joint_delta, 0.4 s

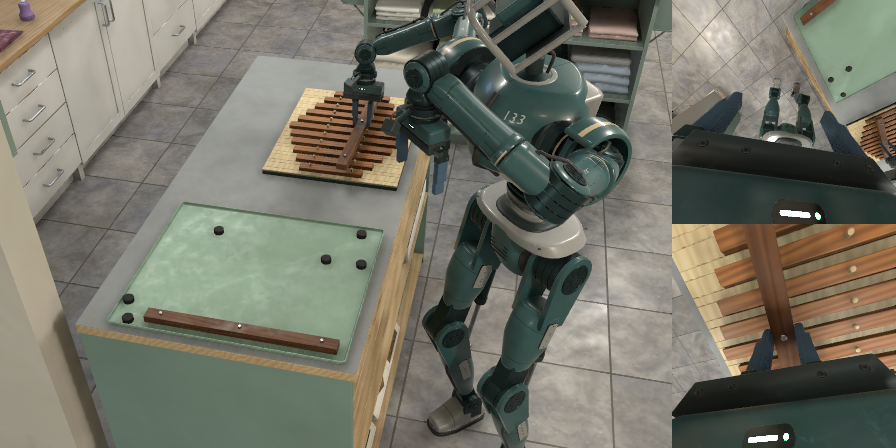R joints 88 135 -111 103 99 -66 -82, 97 -595 80, 14 14 -98, 71 -71 0, 30. L joints 115 31 -74 94 -64 115 -108, 398 123 446, 0 0 -100, 0 -100 0, 110. Torso joints 482. Base. Camera 1110 1103 1297, -37 -68 -63, -87 49 -1

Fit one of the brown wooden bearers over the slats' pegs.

R507514481456514497416470 L500501500500500500500500 B500500500
